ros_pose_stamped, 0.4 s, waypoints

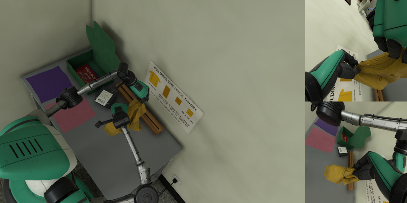R 440 51 414, 21 -1 -98, 41 91 8, 0, tips 14 40 125, 22 50 126, 3 50 126, -13 47 122, -27 49 109. L 595 55 436, 24 1 -97, -29 96 -6, 0, tips 18 -43 123, 20 -59 127, 4 -54 125, -13 -49 122, -27 -51 109. Base. Camera 3 -396 1534, 48 30 -82, 74 -64 19
right_pose: {position: {x: 0.4404, y: 0.0509, z: 0.4140}, orientation: {x: 0.211, y: 0.971, z: 0.020, w: 0.106}}
right_gripper: {position: 0.0000}
right_thumb: {thumb_x: 0.0137, thumb_y: 0.0405, thumb_z: 0.1246}
right_index: {index_x: 0.0223, index_y: 0.0502, index_z: 0.1257}
right_middle: {middle_x: 0.0031, middle_y: 0.0495, middle_z: 0.1262}
right_ring: {ring_x: -0.0129, ring_y: 0.0465, ring_z: 0.1217}
right_little: {little_x: -0.0274, little_y: 0.0492, little_z: 0.1094}
left_pose: {position: {x: 0.5955, y: 0.0555, z: 0.4355}, orientation: {x: -0.149, y: 0.981, z: -0.013, w: 0.121}}
left_gripper: {position: 0.0000}
left_thumb: {thumb_x: 0.0176, thumb_y: -0.0431, thumb_z: 0.1232}
left_index: {index_x: 0.0202, index_y: -0.0591, index_z: 0.1267}
left_middle: {middle_x: 0.0039, middle_y: -0.0544, middle_z: 0.1252}
left_ring: {ring_x: -0.0125, ring_y: -0.0488, ring_z: 0.1220}
left_little: {little_x: -0.0272, little_y: -0.0511, little_z: 0.1091}
base: {forward: 0.0000, left: 0.0000, turn_left: 0.000}

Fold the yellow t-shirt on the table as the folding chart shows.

right_pose: {position: {x: 0.4401, y: 0.0517, z: 0.4141}, orientation: {x: 0.211, y: 0.971, z: 0.019, w: 0.106}}
right_thumb: {thumb_x: 0.0191, thumb_y: 0.0754, thumb_z: 0.1065}
right_index: {index_x: 0.0184, index_y: 0.0297, index_z: 0.1158}
right_middle: {middle_x: 0.0048, middle_y: 0.0379, middle_z: 0.1202}
right_little: {little_x: -0.0273, little_y: 0.0492, little_z: 0.1094}
left_pose: {position: {x: 0.5954, y: 0.0562, z: 0.4357}, orientation: {x: -0.149, y: 0.981, z: -0.014, w: 0.121}}
left_thumb: {thumb_x: 0.0162, thumb_y: -0.0549, thumb_z: 0.1187}
left_index: {index_x: 0.0199, index_y: -0.0462, index_z: 0.1222}
left_middle: {middle_x: 0.0042, middle_y: -0.0506, middle_z: 0.1232}
left_ring: {ring_x: -0.0125, ring_y: -0.0487, ring_z: 0.1220}
left_little: {little_x: -0.0272, little_y: -0.0510, little_z: 0.1091}
base: {forward: -0.0017, left: -0.0177, turn_left: 0.000}
